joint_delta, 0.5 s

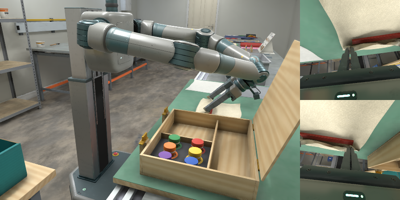R joints 83 8 -102 47 -58 111 -140, 595 -87 47, -70 0 -71, 0 -100 0, 2. L joints 86 10 -110 49 -52 107 -141, 593 104 47, -70 -1 -71, 1 -100 0, 7. Torso joints 670. Base. Camera 670 -1105 447, -32 88 -35, 94 34 1

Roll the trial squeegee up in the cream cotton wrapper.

R498494497487501505494498 L497492498485498508490497 B500500500
